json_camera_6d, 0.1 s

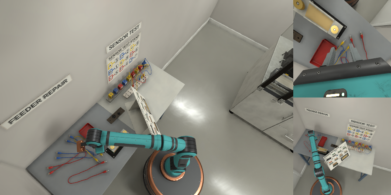R -286 334 1110, 0 52 85, 21 84 -51, 44. Camera 1339, 15 -51 -85
{"arm": {"position": [-0.286, 0.334, 1.110], "rotation": [0.977, -0.181, 0.116, 0.215, 0.835, -0.506], "gripper": 0.044}}

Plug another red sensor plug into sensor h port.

{"arm": {"position": [-0.322, 0.409, 1.136], "rotation": [0.933, -0.358, -0.042, 0.305, 0.846, -0.436], "gripper": 0.044}}
